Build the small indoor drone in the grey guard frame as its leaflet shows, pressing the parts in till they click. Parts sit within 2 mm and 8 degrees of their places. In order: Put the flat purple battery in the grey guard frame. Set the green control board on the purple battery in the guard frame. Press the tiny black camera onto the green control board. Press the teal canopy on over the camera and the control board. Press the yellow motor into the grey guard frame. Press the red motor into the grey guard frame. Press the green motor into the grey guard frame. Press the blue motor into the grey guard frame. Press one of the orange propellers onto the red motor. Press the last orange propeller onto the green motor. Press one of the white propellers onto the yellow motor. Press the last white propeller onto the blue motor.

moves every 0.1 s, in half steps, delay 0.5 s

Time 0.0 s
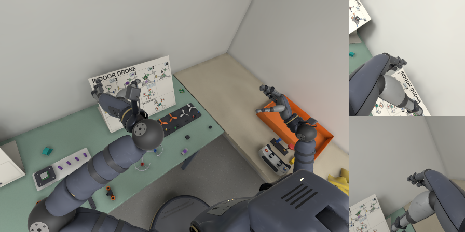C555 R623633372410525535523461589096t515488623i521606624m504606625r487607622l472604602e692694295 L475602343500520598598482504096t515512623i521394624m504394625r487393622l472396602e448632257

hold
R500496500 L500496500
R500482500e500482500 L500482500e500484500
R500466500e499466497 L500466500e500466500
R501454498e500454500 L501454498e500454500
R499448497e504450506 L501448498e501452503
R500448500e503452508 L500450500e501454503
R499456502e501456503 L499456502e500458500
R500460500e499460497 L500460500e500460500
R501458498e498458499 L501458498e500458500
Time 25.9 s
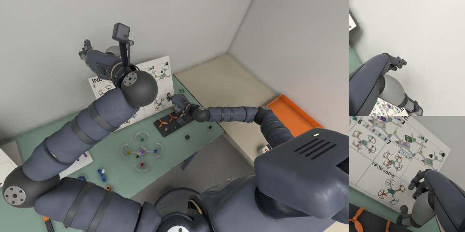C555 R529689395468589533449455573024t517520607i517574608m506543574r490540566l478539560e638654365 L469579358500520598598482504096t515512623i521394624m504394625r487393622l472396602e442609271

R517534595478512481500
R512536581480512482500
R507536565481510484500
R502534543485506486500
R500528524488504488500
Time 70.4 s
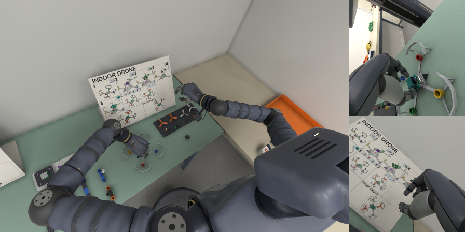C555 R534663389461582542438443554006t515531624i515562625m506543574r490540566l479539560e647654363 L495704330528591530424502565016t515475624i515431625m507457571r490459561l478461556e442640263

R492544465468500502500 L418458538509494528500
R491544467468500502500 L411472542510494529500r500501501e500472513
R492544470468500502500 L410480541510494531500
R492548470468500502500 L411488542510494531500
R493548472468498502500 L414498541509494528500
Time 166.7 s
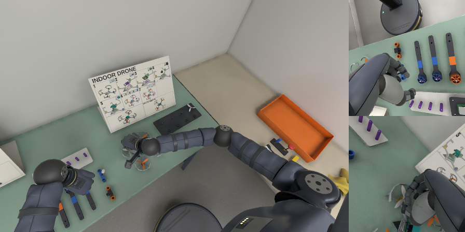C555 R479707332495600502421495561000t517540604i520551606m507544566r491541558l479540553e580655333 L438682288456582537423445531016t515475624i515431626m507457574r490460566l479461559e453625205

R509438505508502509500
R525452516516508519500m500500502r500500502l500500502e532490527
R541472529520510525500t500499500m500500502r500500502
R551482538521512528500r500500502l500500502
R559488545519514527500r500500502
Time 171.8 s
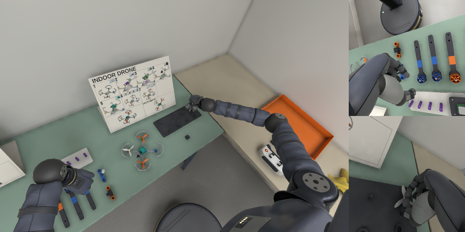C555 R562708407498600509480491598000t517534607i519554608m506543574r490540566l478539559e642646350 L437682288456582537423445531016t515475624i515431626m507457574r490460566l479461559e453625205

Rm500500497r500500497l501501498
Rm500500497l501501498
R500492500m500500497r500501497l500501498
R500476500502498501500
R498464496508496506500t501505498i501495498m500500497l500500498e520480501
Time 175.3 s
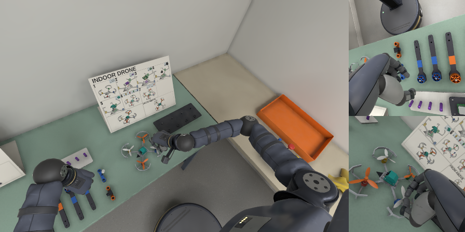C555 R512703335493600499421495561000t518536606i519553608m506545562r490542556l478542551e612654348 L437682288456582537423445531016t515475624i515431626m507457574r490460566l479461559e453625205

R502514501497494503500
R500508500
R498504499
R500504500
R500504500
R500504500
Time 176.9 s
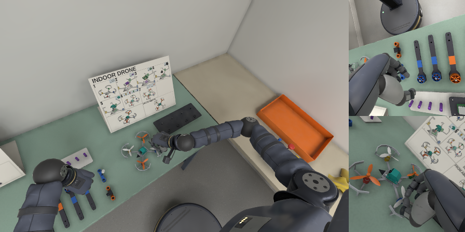C555 R512706335491600497419494558000t518536606i519553608m506545562r490542556l478542551e614655347 L437682288456582537423445531016t515475624i515431626m507457574r490460566l479461559e453625205

Rt500500501i499505500m500498507r500499504l501497505
Rt500501500m500498508r500500506l501497505
R500496500m500500506r500500504l501499505
R500490500m500500505r500500504
R500488500m500500502r500500502l500500503
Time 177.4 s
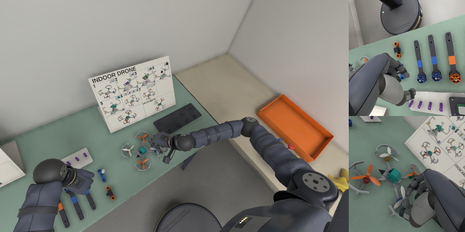C555 R512706335491600497419494558003t518533606i519556608m506545562r490542556l478542551e614655347 L437682288456582537423445531016t515475624i515431626m507457574r490460566l479461559e453625205

Rm500500502r500500502
hold
Rr500499501
Rr500499501
R501500498t500505500i501494499r500499502
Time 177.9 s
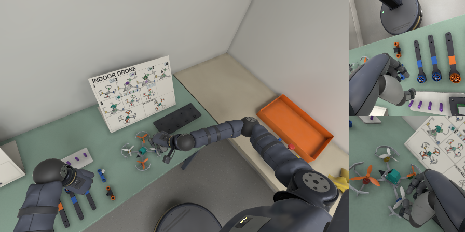C555 R512705335491600497419494558004t518533606i518561608m506543573r490542563l479539558e614655348 L437682288456582537423445531016t515475624i515431626m507457574r490460566l479461559e453625205

Rr500499501
R501502498i501495500
Ri501495500
hold
Rt500501500i500496500
R500502500t500503500
R500506500
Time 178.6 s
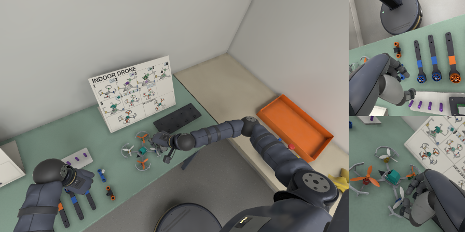C555 R512705335491600497419494558000t518537606i519556608m506543574r490540566l478539559e614655348 L437682288456582537423445531016t515475624i515431626m507457574r490460566l479461559e453625205

R501510498t500504500
R501510498t500501499i501497498
R503512500t500503498i501495497m500500498r500500498l501500499
R502516501t501505497i502493496m500500497r500500497l501500497
R502518501t501507496i501492495m500500497
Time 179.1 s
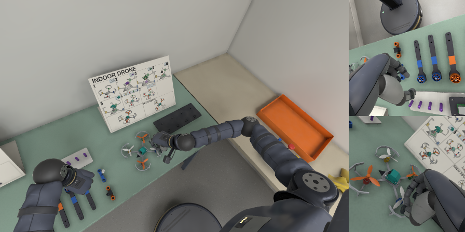C555 R512705335491600497419494558000t518539606i519552608m506543574r490540566l478539559e614655348 L437682288456582537423445531016t515475624i515431626m507457574r490460566l479461559e453625205

R503522500t501507497i501492496m500500497r500500497
R502526501i499494497m500500497r500500497l501501498
R502528501m500500497l501501498
R503530503m500500497r500500497l500501498
Rm500500497l500500498
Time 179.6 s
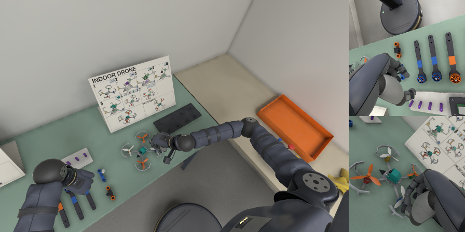C555 R512706335490599497419494558000t518540605i520551607m506543572r490540564l479539558e614656347 L437682288456582537423445531016t515475624i515431626m507457574r490460566l479461559e453625205

Rm500500497r500501497l500500498
Rm500500497l500501498
R503528503m500501498r500501498
R503520503t502504500i500497499
R503504503t500493505i498509503m500500504r500500502l501499502
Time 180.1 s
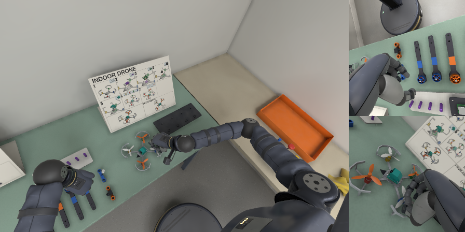C555 R512707335489599498418493557000t516540604i520550606m506543567r490540560l479540554e614657347 L438682287456582537423445531016t515475624i515431626m507457574r490460566l479461559e453625205

R503482503t498480505i497524504m500500506r500499507l500499503e499484507
R502454504t498475505i496528503m500500506r500499506l500498506e498472512
R503426500502500504500t499479502m500500506l500499505e500466513
R507410495506502508500t500489500m500500505r500500502e504464514
R512404492511502509500t501496499r500500502e508464515
R519404490512500510500l500500501e512466513
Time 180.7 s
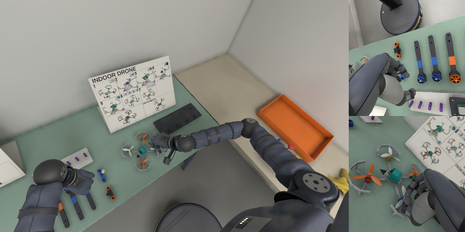C555 R512707334490599497418494557000t517540604i520551606m506544564r490541558l479541552e614656347 L437682288456582537423445531016t515475624i515431626m507457574r490460566l479461559e453625205

R531412482511500512500r500500502l500500501e521470513
R546422474511502512500e528474511
R556444469511500509500e533482507
R558474468509500508500e540498502
R549498473506500508500e537510497
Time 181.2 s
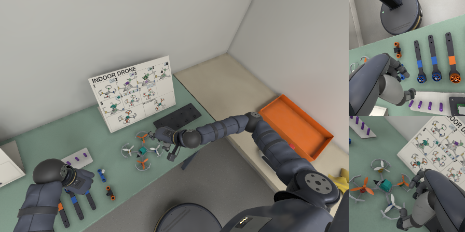C555 R513687334486599502420488558032t515514609i516579609m506544574r491540564l479539558e615648351 L437682288456582537423445531016t515475624i515431626m507457574r490460566l479461559e453625205

R534514482505500504500e527512496
R516516490503500503500e515510497
R505510497
hold
hold
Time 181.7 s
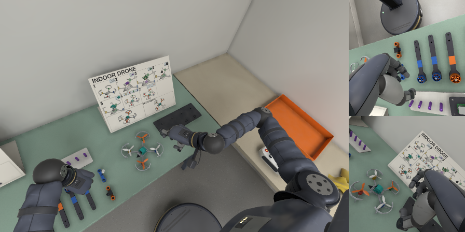C555 R525670328476596512422474556032t516514608i516579609m506544574r491540566l479539559e623643353 L437682288456582537423445531016t515475624i515431626m507457574r490460566l479461559e453625205

hold
hold
hold
hold
hold
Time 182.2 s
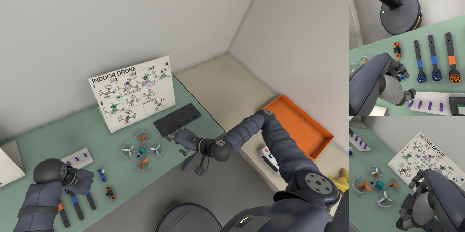C555 R530672325473595514423470556032t516514608i516579609m506544574r491540566l479539559e627645352 L437682288456582537423445531016t515475624i515431626m507457574r490460566l479461559e453625205

hold
hold
hold
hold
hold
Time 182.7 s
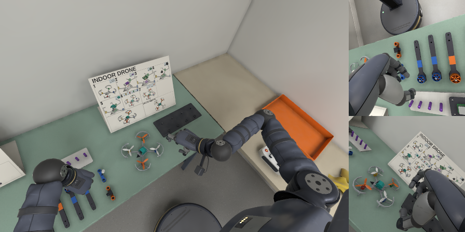C555 R530672325473595514423470556032t516514608i516579609m506544574r491540566l479539559e627645352 L437682288456582537423445531016t515475624i515431626m507457574r490460566l479461559e453625205

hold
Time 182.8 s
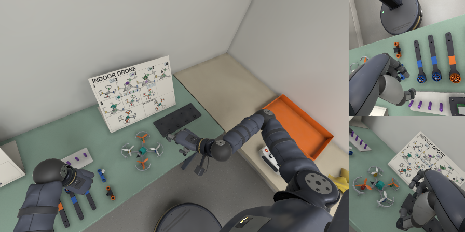C555 R530672325473595514423470556032t516514608i516579609m506544574r491540566l479539559e627645352 L437682288456582537423445531016t515475624i515431626m507457574r490460566l479461559e453625205

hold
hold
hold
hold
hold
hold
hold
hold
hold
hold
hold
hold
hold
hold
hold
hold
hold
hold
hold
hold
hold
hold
R501500498
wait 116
done
